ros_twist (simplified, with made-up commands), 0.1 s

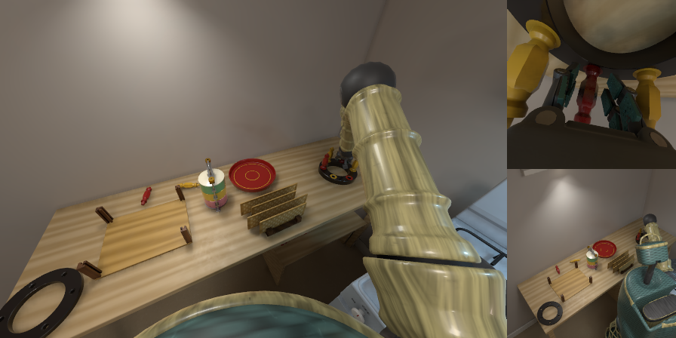R 898 -686 69, 55 -45 -70, 64 77 1, 50. Base. Head -8 40. Camera 134 -13 699, 76 -11 -64, -14 -99 0

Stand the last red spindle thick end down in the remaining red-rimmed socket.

twist: {linear: {x: -0.026, y: 0.021, z: 0.082}, angular: {x: 0.00, y: 0.00, z: 0.00}}
gripper: {position: 0.043}
cmd_vel: {linear: {x: 0.000, y: 0.000}, angular: {z: 0.00}}
head: {pan: 0.00, tilt: 0.00}
